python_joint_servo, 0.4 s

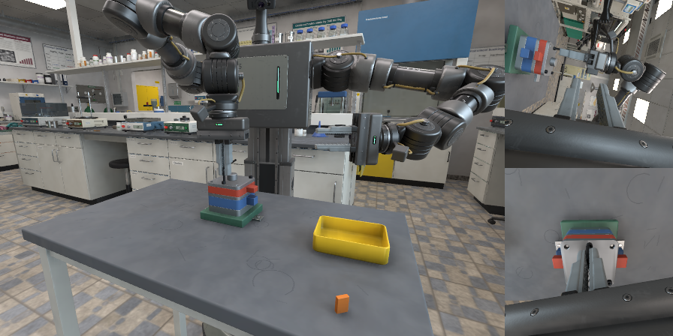R joints 109 -3 -110 102 -65 14 12, 446 11 127, 0 1 -100, 4 -100 -1, 4. L joints 42 80 -75 126 6 31 -30, 402 226 200, 26 -97 0, 0 0 100, 24. Torso joints 758. Camera 987 234 267, -94 -27 -23, -27 96 0
right.servo_j([1.899, -0.047, -1.920, 1.782, -1.142, 0.246, 0.214])
right.gripper.move(0.004)
left.servo_j([0.726, 1.389, -1.305, 2.199, 0.112, 0.545, -0.517])
left.gripper.move(0.024)
torso.move(0.758)

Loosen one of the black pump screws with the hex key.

right.servo_j([1.914, -0.052, -1.952, 1.784, -1.105, 0.254, -0.103])
right.gripper.move(0.000)
left.servo_j([0.727, 1.387, -1.304, 2.197, 0.111, 0.546, -0.515])
